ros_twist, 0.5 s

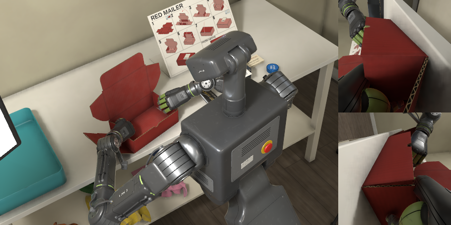R 524 -115 36, 68 18 -71, -6 98 19, 4, tips 15 37 123, 24 54 123, 4 57 124, -13 59 123, -26 63 109. L 545 105 32, 77 -11 -63, 8 99 -8, 0, tips 17 -42 124, 22 -55 126, 8 -52 126, -13 -48 122, -29 -49 109. Base. Camera -654 700 1391, 59 -41 -69, -64 -76 -9

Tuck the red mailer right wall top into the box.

right_twist: {linear: {x: 0.001, y: -0.001, z: -0.015}, angular: {x: 0.00, y: 0.00, z: -0.04}}
right_gripper: {position: 0.009}
right_thumb: {thumb_x: -0.004, thumb_y: -0.046, thumb_z: 0.017}
right_index: {index_x: 0.010, index_y: 0.020, index_z: 0.007}
right_middle: {middle_x: -0.001, middle_y: 0.012, middle_z: 0.005}
right_ring: {ring_x: 0.000, ring_y: 0.018, ring_z: 0.003}
right_little: {little_x: 0.002, little_y: 0.001, little_z: 0.000}
left_twist: {linear: {x: 0.000, y: 0.001, z: 0.000}, angular: {x: 0.00, y: 0.00, z: 0.00}}
left_gripper: {position: 0.000}
left_thumb: {thumb_x: -0.002, thumb_y: 0.000, thumb_z: 0.000}
left_index: {index_x: 0.000, index_y: 0.000, index_z: 0.000}
left_middle: {middle_x: 0.000, middle_y: 0.002, middle_z: -0.002}
left_ring: {ring_x: 0.000, ring_y: 0.000, ring_z: 0.000}
left_little: {little_x: 0.000, little_y: 0.000, little_z: 0.000}
cmd_vel: {linear: {x: 0.000, y: 0.000}, angular: {z: 0.000}}
